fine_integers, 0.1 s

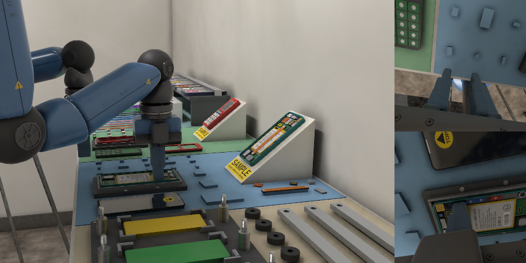R 340 -13 23, 0 0 -100, -100 -4 0, 0. L 185 162 39, 0 0 -100, 1 -100 0, 30. Base. Camera 224 -891 314, 22 95 -22, 97 -23 0
34002,-1328,2280,22646,-21771,83,0,18491,16206,3896,31375,185,49,3000,0,0,0

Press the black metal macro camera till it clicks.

33997,-1430,2258,22656,-21764,-52,0,18632,16209,3918,31372,185,16,3000,5,27,6
